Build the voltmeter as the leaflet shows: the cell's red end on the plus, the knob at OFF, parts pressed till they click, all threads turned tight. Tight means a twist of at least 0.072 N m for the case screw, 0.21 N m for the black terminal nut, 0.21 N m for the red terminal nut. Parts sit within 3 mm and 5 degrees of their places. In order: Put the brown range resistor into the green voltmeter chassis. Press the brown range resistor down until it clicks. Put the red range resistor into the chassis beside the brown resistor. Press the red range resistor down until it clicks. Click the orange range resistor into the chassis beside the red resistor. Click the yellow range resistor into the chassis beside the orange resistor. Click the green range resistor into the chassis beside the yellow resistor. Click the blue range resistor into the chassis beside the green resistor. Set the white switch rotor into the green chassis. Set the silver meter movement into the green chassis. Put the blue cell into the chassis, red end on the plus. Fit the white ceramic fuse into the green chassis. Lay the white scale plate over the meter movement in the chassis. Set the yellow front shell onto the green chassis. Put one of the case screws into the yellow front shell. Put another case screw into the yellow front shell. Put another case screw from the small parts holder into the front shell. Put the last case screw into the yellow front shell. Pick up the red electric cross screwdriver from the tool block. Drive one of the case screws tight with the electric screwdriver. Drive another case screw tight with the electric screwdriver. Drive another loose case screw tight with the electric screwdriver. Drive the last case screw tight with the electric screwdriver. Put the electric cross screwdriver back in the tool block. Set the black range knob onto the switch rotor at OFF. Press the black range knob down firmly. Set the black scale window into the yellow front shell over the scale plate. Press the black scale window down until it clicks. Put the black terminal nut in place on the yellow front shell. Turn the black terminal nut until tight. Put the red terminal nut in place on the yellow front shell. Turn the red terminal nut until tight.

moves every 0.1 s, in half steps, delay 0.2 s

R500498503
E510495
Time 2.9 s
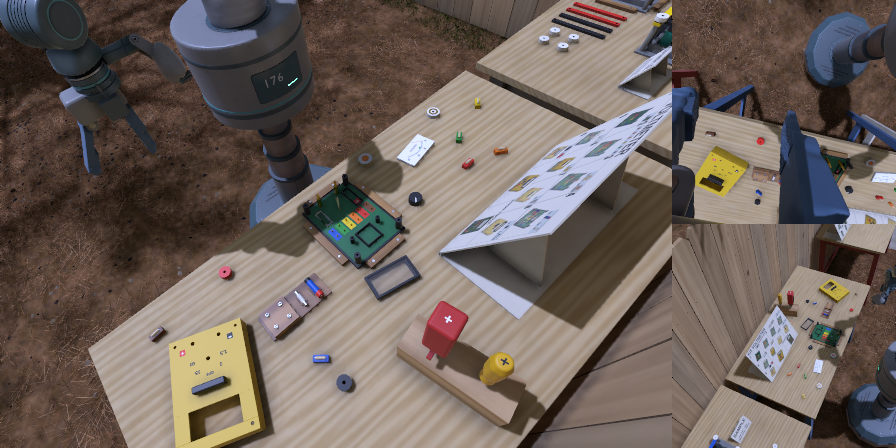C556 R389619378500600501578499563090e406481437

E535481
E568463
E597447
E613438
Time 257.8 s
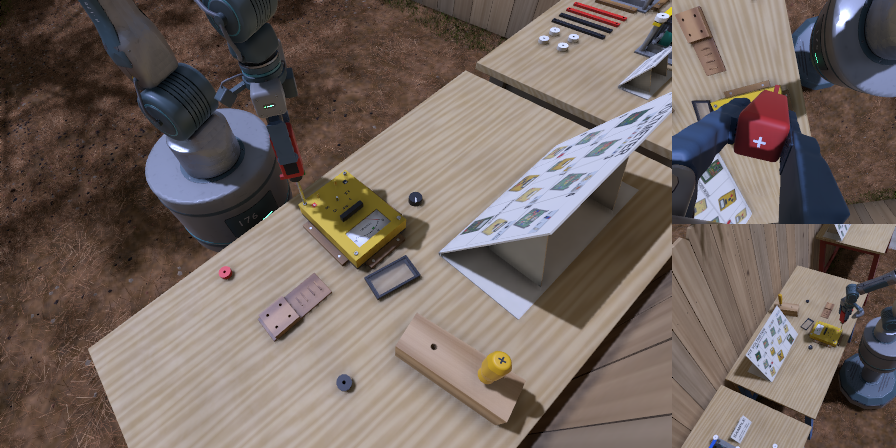C556 R458622377500600498482502598041e384517419

R498496502502498500500
R497492503
R497486503
R503470507
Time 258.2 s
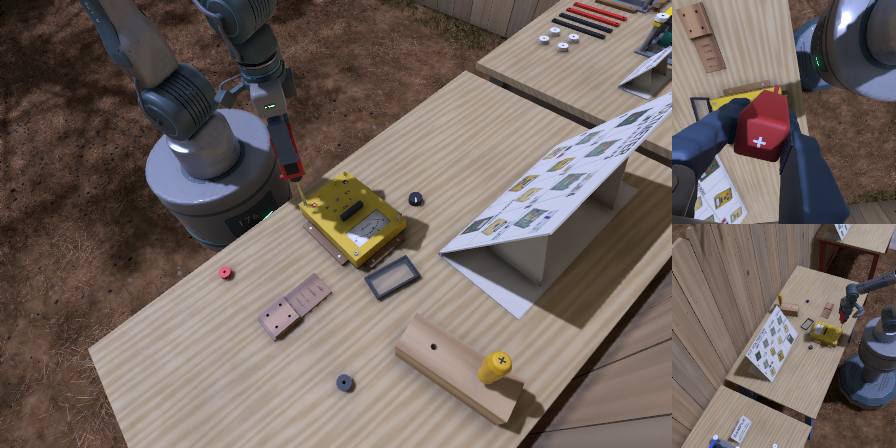C556 R458622377500600498479501598041e383517420

R514458513
R541464537500502500500
R570480564500506500500
R585494575500506500500
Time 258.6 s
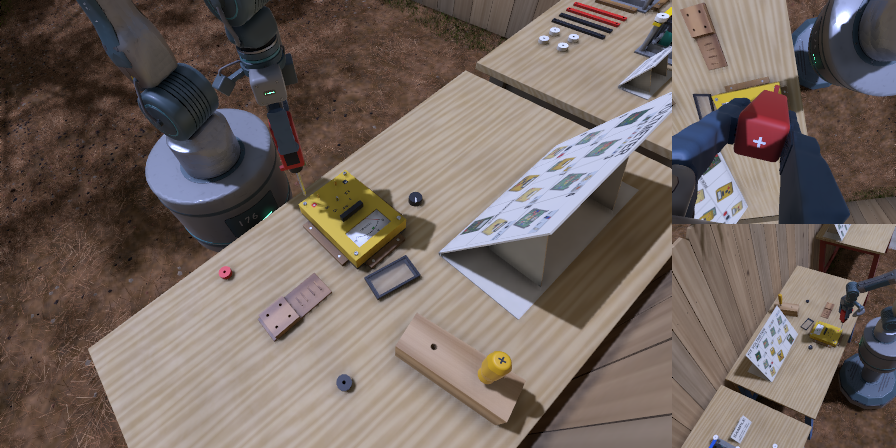C556 R462615381499600499480501598041e383517419

R582500572502506498500
R561508558
R536514537502504498500
R516510517
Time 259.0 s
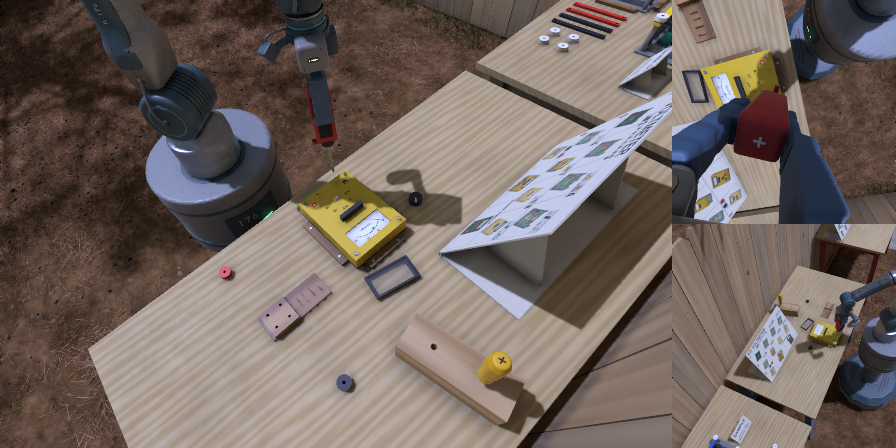C556 R480617396498600499484501599041e394516413

hold
R498496502
hold
R498498500
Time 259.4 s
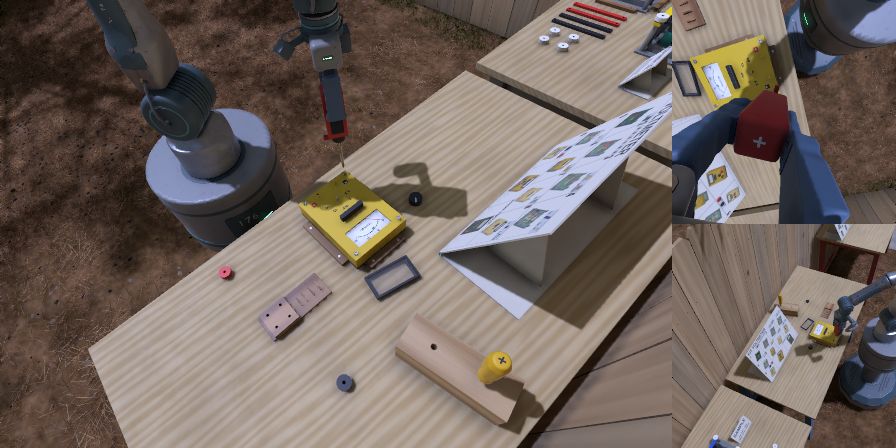C556 R481618397499600500485500599041e396516412

R499502496
R499504494
R499506496
R498506498
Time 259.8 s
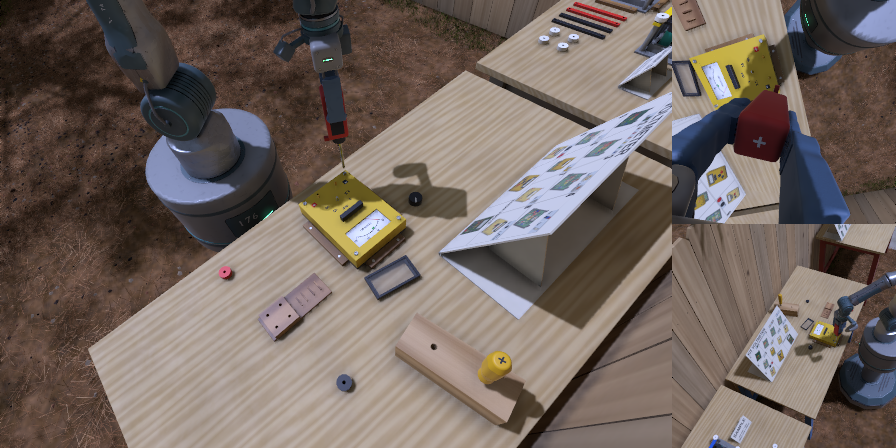C556 R482619396499600500485500599041e397516412

R498506500
R498506500
R498508502
R498512500
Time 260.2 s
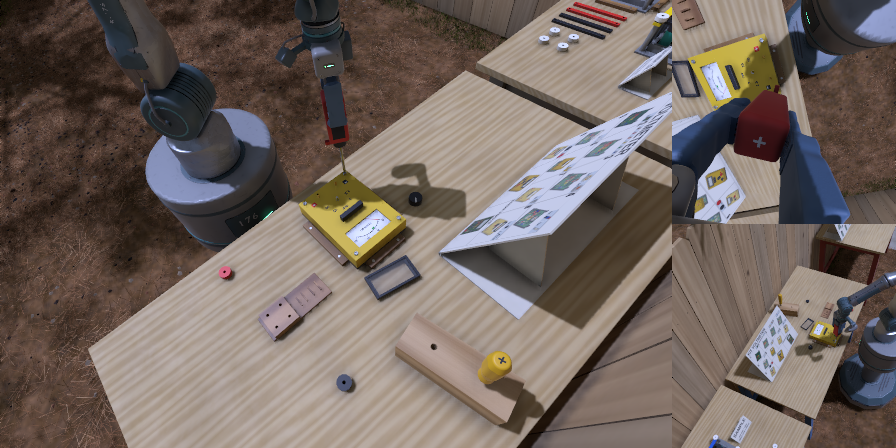C556 R482621396499600499485500599041e398516412

R498518500
R496520499500500500500
R496522501
hold
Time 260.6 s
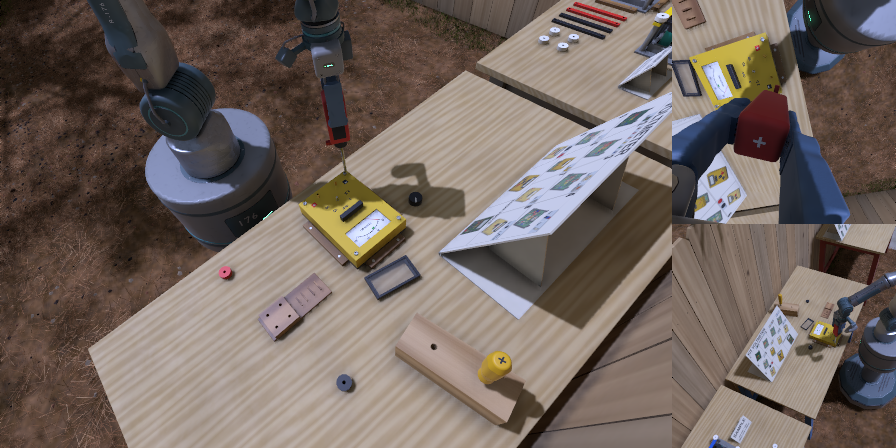C556 R482621396500600498485502599041e398516412

hold
hold
hold
hold
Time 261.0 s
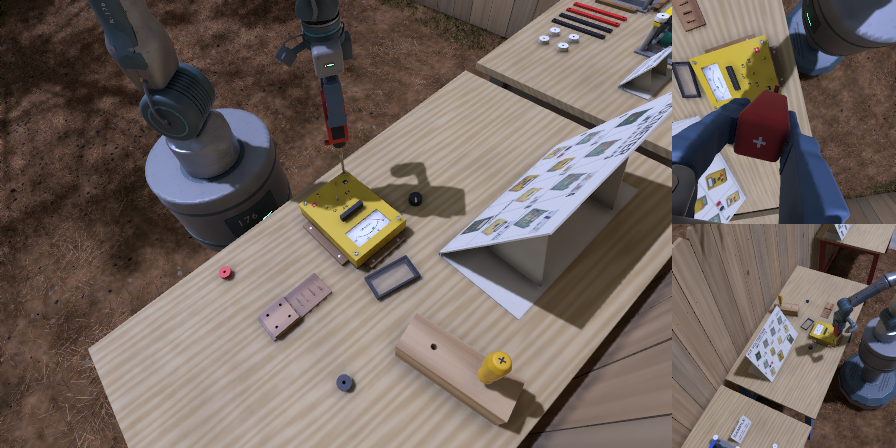C556 R482621396499600499485501599041e398516412

hold
hold
hold
hold
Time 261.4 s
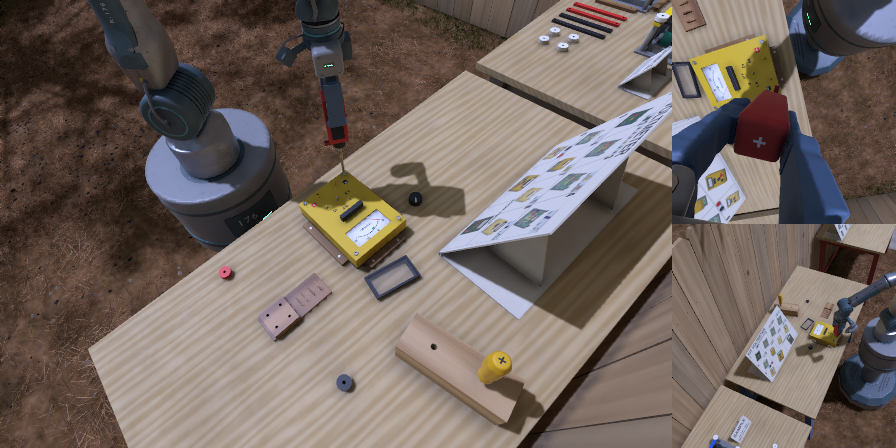C556 R482621396499600499485501599041e398516412

hold
hold
hold
hold
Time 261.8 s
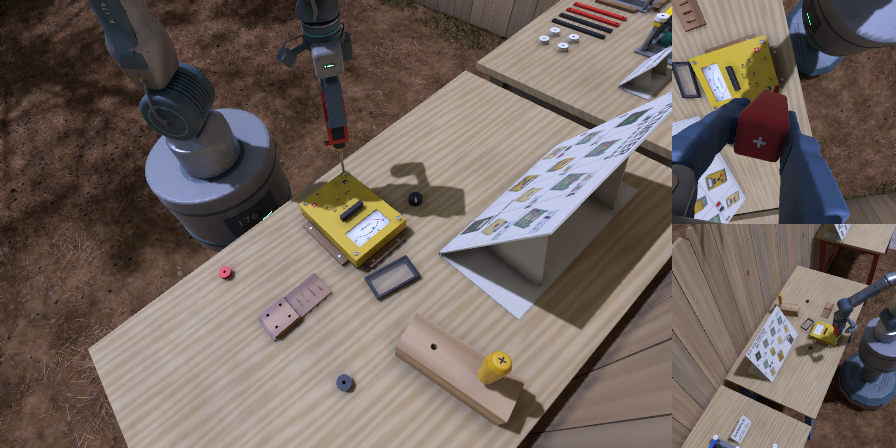C556 R482621396499600499485501599041e398516412

hold
hold
hold
hold
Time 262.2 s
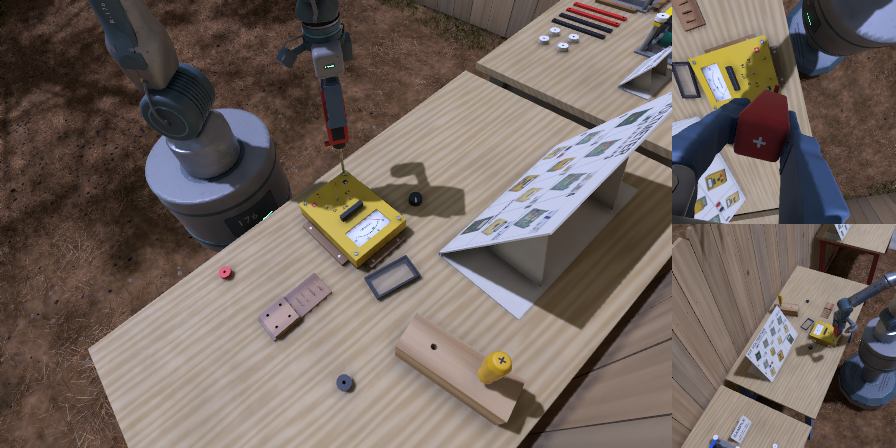C556 R482621396500600499485501599041e399516412

hold
hold
hold
hold
